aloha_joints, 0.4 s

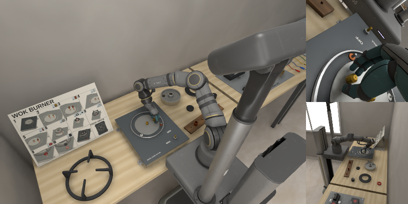R joints 23 61 55 81 151 -96 35, 422 86 62, -1 1 -100, -100 -2 1, 26, tips 13 21 104, 20 59 105, 5 59 105. Torso joints 577. Base. Camera -193 494 938, 59 -39 -71, -55 -83 -1
[0.402, 1.056, 0.961, 1.416, 2.632, -1.668, 0.602, 0.32, 0.013, 0.021, 0.104, 0.020, 0.059, 0.105, 0.005, 0.059, 0.105, 0.577, 0.000, 0.000, 0.000]

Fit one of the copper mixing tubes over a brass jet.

[0.406, 1.048, 0.966, 1.421, 2.636, -1.672, 0.602, 0.39, 0.013, 0.016, 0.104, 0.020, 0.063, 0.105, 0.005, 0.063, 0.105, 0.577, 0.000, 0.000, 0.000]
